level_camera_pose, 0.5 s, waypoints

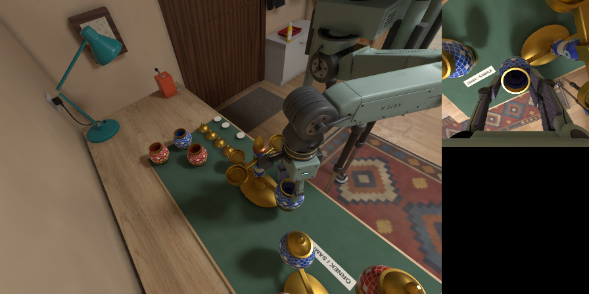R 116 486 268, 0 100 -1, -14 1 99, 53. Base. Camera 664, -11 75 65, 99 14 0
R529622317500600499486501599053 B500500500

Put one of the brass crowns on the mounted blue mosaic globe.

R529620317500600499486501599065
